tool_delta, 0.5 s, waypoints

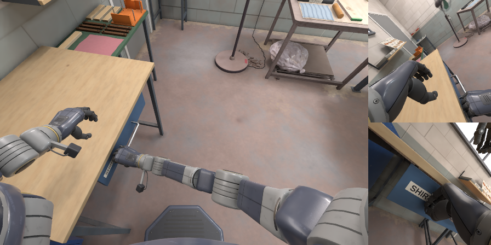R -307 743 270, -62 76 20, -72 -65 23, 0, tips 15 39 123, 21 49 124, 4 43 122, -12 50 122, -27 53 109. L -321 493 300, 4 95 31, -14 31 -94, 41, tips 15 -18 124, 21 -75 125, 4 -75 125, -13 -76 121, -28 -78 109. Base. Head 0 57. Camera 776, 0 84 54, 100 0 0

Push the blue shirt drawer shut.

R499492494501500499500t500503499i500502501m498508503r500501500l500500500 L497500502500500500500t500500500m500500500r500500500l501501500 B500500501 E500499
